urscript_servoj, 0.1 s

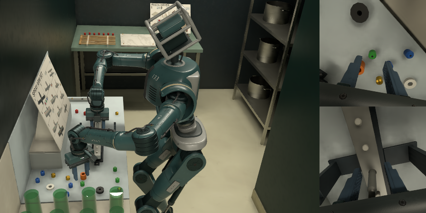R joints 90 13 -101 100 88 -79 -3, 392 11 58, 0 0 -100, -100 -1 0, 43. L joints 96 64 -109 100 91 -76 -23, 448 343 59, -1 -1 -100, 86 51 -1, 41. Torso joints 374. Base. Camera 311 1460 1043, -13 -86 -50, -99 12 6
servoj([1.5675, 0.2298, -1.7677, 1.7462, 1.5308, -1.3809, -0.0610]) # right
rq_move(156) # right
servoj([1.6788, 1.1149, -1.9057, 1.7526, 1.5857, -1.3342, -0.4074]) # left
rq_move(161) # left
set_torso([0.374])
set_base([0.000, 0.000, 0.0000])

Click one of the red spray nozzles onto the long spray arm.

servoj([1.6267, 0.2409, -1.7152, 1.7641, 1.5967, -1.4358, -0.0638]) # right
servoj([1.6745, 1.1139, -1.9076, 1.7513, 1.5831, -1.3286, -0.4071]) # left
set_torso([0.377])
set_base([0.000, 0.000, -0.0001])
